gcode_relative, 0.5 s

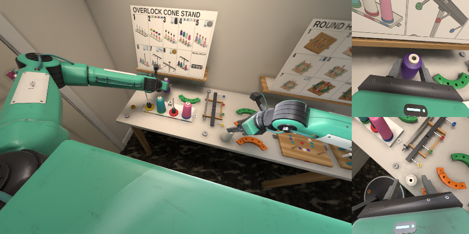R 464 -164 134, 30 36 -88, 76 -65 -1, 62. L 728 254 77, 80 -15 -58, -18 -98 1, 48. Base. Camera 125 20 588, 56 16 -81, 27 -96 0

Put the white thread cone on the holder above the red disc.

T1 G91 G1 X-0.1 Y0.3 Z0.1
T2 G91 G1 X-61.0 Y8.7 Z37.7 A0.4 B1.4 C3.8 S37.7
